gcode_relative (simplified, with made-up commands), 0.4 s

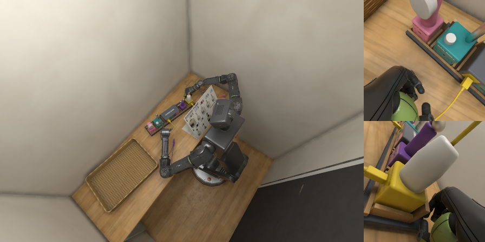R 557 -270 25, 23 13 -96, 54 81 23, 0, tips 17 37 107, 19 57 108, 7 43 75, -10 40 66, -21 39 59. L 443 149 81, -3 -72 -69, -53 -57 63, 9, tips 17 -30 106, 18 -64 108, 6 -44 75, -10 -40 66, -21 -39 59. Base. Camera -87 500 1449, 32 -32 -89, -79 -61 -7

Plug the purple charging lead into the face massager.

T2 G91 G1 X-3.4 Y6.5 Z-5.5 A11.4 B-7.0 C-9.8 S9.6
